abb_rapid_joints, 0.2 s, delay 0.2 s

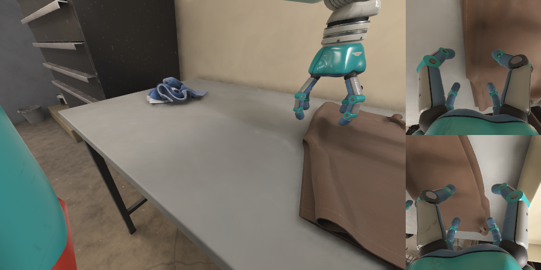R joints 79 41 -57 77 -93 94 4, 552 -164 919, 0 13 -99, -70 -71 -9, 84, tips 0 -49 123, 49 0 123, 0 49 123, -49 0 123. L joints 89 32 -80 71 -83 77 15, 545 79 865, 0 -13 -99, 75 -65 9, 85, tips 0 50 123, 50 0 123, 0 -49 123, -50 0 123. Torso joints 379. Base. Head 43 32. Camera 143 61 992, 62 58 -52, 68 -73 0
T_ROB_R: MoveAbsJ [78.9,41.0,-57.4,76.6,-93.1,93.8,4.3], vmax, fine, tool0;
T_ROB_R: g_MoveTo 84.0;
T_ROB_R: Set_thumb [0.0,-48.8,123.2];
T_ROB_R: Set_index [49.1,0.0,123.3];
T_ROB_R: Set_middle [0.0,48.6,123.0];
T_ROB_R: Set_ring [-48.8,0.0,122.9];
T_ROB_L: MoveAbsJ [88.5,32.2,-79.8,71.3,-83.3,76.6,14.6], vmax, fine, tool0;
T_ROB_L: g_MoveTo 85.2;
T_ROB_L: Set_thumb [0.0,49.8,122.9];
T_ROB_L: Set_index [49.7,0.0,123.2];
T_ROB_L: Set_middle [0.0,-48.9,123.0];
T_ROB_L: Set_ring [-49.5,0.0,123.4];
Set_torso [379.0];
Set_base [0.0,0.0,0.0];
Set_head [43.1,31.6];

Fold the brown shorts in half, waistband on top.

T_ROB_R: MoveAbsJ [79.7,38.3,-58.0,72.0,-93.5,93.0,-1.4], vmax, fine, tool0;
T_ROB_R: g_MoveTo 84.7;
T_ROB_R: Set_thumb [0.0,-49.6,123.1];
T_ROB_R: Set_index [48.8,0.0,123.1];
T_ROB_R: Set_middle [0.0,49.0,123.0];
T_ROB_R: Set_ring [-49.1,0.0,122.9];
T_ROB_L: MoveAbsJ [88.5,32.1,-79.8,71.4,-83.4,76.6,14.8], vmax, fine, tool0;
T_ROB_L: g_MoveTo 85.5;
T_ROB_L: Set_thumb [0.0,49.3,122.9];
T_ROB_L: Set_index [50.2,0.0,122.9];
T_ROB_L: Set_middle [0.0,-49.0,122.9];
T_ROB_L: Set_ring [-49.4,0.0,123.4];
Set_base [0.2,0.0,0.0];
